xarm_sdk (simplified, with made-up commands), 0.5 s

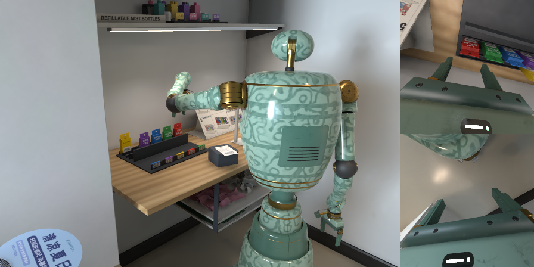R 87 -311 467, 0 0 -100, 98 18 0, 110. L 570 444 1001, 13 12 -99, -66 76 0, 66. Base. Camera -1205 494 1500, 94 -9 -33, -10 -100 1
right.set_servo_cartesian([87.3, -311.2, 467.4, -180.0, -0.2, 100.4])
right.set_gripper_position(850)
left.set_servo_cartesian([569.5, 444.4, 1001.3, 179.7, 9.8, -139.1])
left.set_gripper_position(513)
base.move(0.0, 0.0, 0.0)

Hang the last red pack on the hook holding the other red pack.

left.set_servo_cartesian([569.9, 453.4, 970.9, 179.7, 9.8, -139.1])
base.move(0.0, -0.1, 0.0)
